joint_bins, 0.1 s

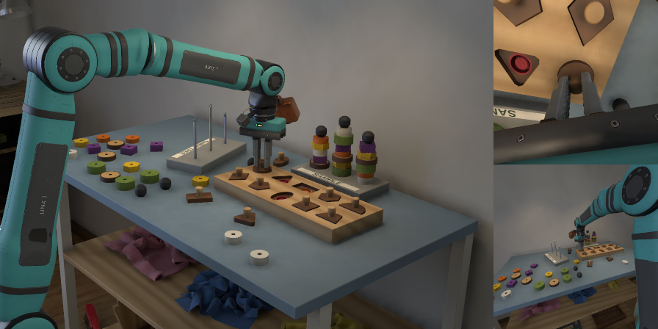R joints -21 10 97 0 73 -27, 700 249 879, 0 0 -100, -74 67 0, 17. Camera 119 -1398 1512, 29 89 -34, 95 -31 1

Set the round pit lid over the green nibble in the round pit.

128 128 128 128 128 128 24
